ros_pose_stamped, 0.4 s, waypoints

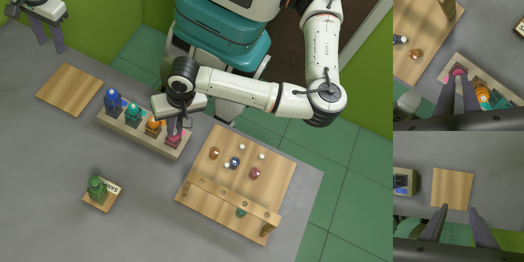R 433 -324 188, 0 0 -100, 6 -100 0, 47. L 435 74 109, 0 0 -100, 74 -67 0, 15. Base. Camera 869 256 1008, -46 -13 -88, -49 86 13
right_pose: {position: {x: 0.4329, y: -0.3242, z: 0.1882}, orientation: {x: 1.000, y: 0.031, z: -0.001, w: 0.000}}
right_gripper: {position: 0.0468}
left_pose: {position: {x: 0.4354, y: 0.0743, z: 0.1090}, orientation: {x: -0.914, y: -0.406, z: -0.001, w: 0.001}}
left_gripper: {position: 0.0145}
base: {forward: 0.0000, left: 0.0000, turn_left: 0.000}

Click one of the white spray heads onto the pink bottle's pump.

right_pose: {position: {x: 0.4328, y: -0.3242, z: 0.1879}, orientation: {x: 1.000, y: 0.031, z: -0.001, w: 0.000}}
left_pose: {position: {x: 0.4353, y: 0.0743, z: 0.1100}, orientation: {x: -0.914, y: -0.405, z: 0.000, w: 0.001}}
left_gripper: {position: 0.0245}
base: {forward: -0.0001, left: 0.0000, turn_left: 0.000}
